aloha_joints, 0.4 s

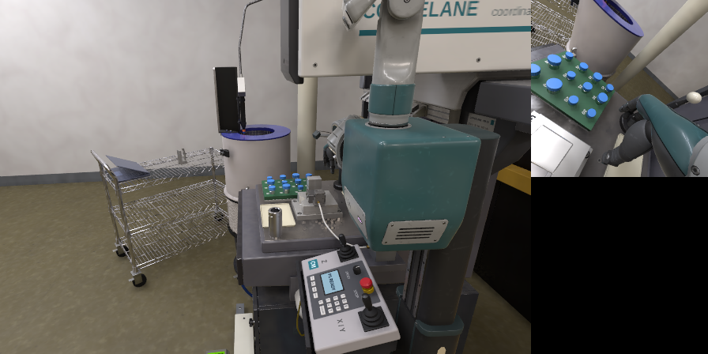R joints -47 27 94 101 40 -83 20, -17 -707 160, -1 0 -100, 9 -100 0, 78, tips 16 -1 125, 18 97 127, 4 86 125, -12 76 122, -25 61 107. Torso joints 788. Base. Camera 293 559 610, -2 -93 -36, -100 3 -3
[-0.827, 0.466, 1.636, 1.769, 0.697, -1.448, 0.344, 0.81, 0.016, -0.001, 0.125, 0.018, 0.097, 0.127, 0.004, 0.086, 0.125, -0.012, 0.076, 0.122, -0.025, 0.061, 0.107, 0.788, 0.000, 0.000, 0.000]

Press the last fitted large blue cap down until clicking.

[-0.827, 0.466, 1.636, 1.769, 0.697, -1.447, 0.345, 1.00, 0.015, -0.012, 0.123, 0.021, 0.106, 0.124, 0.004, 0.106, 0.126, -0.012, 0.107, 0.122, -0.028, 0.104, 0.102, 0.788, 0.000, 0.000, 0.000]
